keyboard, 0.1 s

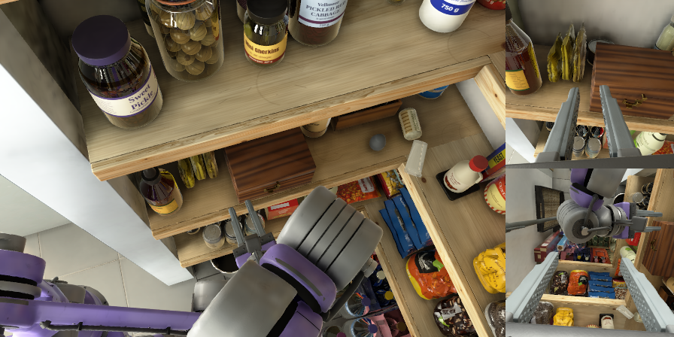R 68 595 84, 0 100 0, -30 0 95, 80. L -22 821 250, -28 44 85, 90 -18 39, 26. Camera 952, 0 92 39, 100 0 0

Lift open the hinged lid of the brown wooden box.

L> d20 f10 w5 i3 e1 j4
